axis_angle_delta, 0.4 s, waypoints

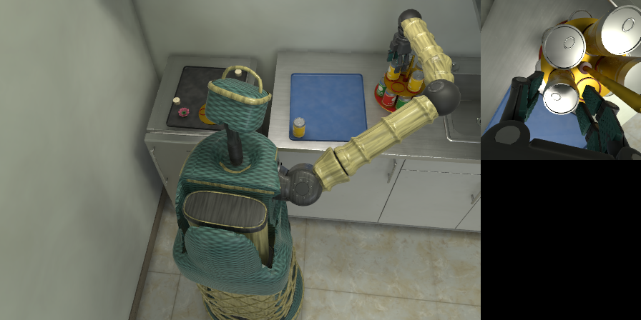R 802 -542 195, 0 0 -100, -91 -42 1, 64. Base. Camera -691 -262 1602, 52 18 -83, 21 -98 -8

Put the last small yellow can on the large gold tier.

position: -0.6 0.8 3.6
base: 0.0 0.0 0.0
